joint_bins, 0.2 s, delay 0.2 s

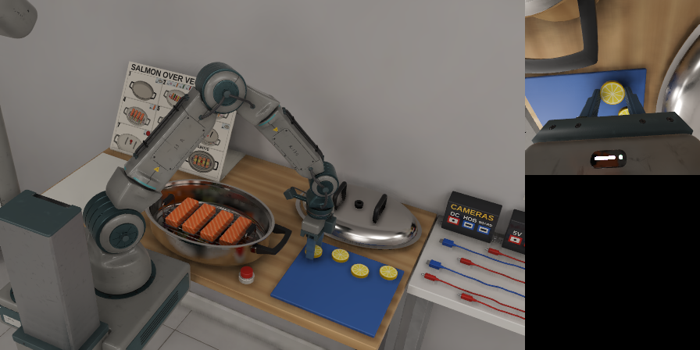R joints 34 39 -19 105 18 40 30, 396 -374 33, -1 1 -100, 100 -5 -1, 44. Torso joints 560. Base. Camera -764 -697 1067, 77 32 -56, 41 -91 4

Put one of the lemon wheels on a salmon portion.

116 109 123 138 121 136 139 92 128 128 128 128
